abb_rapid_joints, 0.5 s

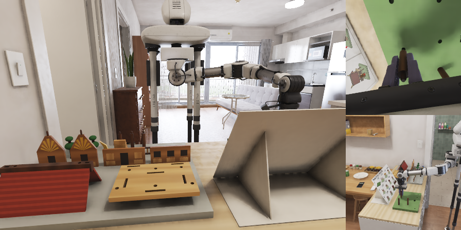R joints -76 98 103 78 -100 -79 90, 714 372 82, 0 0 -100, -100 0 0, 15. Torso joints 680. Base. Camera 1323 -125 344, -97 8 -23, 9 100 -1
MoveAbsJ [-76.1,97.5,103.2,78.3,-100.3,-78.7,89.5], vmax, fine, tool0;
g_MoveTo 15.0;
Set_torso [679.8];
Set_base [0.0,0.0,0.0];

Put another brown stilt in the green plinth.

MoveAbsJ [-76.0,96.4,103.7,78.0,-99.3,-78.0,89.5], vmax, fine, tool0;
g_MoveTo 0.0;
